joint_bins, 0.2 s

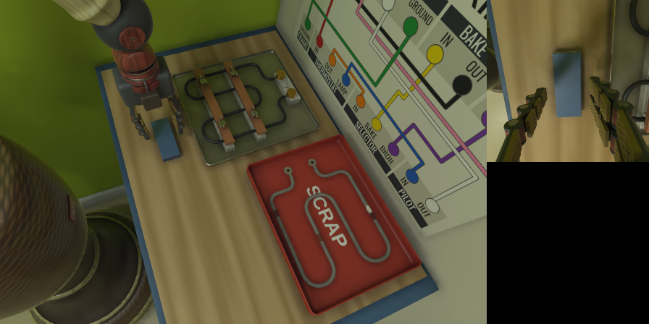R joints -12 0 42 109 0 27 97, 443 89 72, 2 0 -100, 100 9 2, 58. Torso joints 261. Camera 473 -305 651, 19 41 -89, 95 -30 7

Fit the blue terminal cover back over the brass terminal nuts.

128 128 129 129 128 126 128 113 128
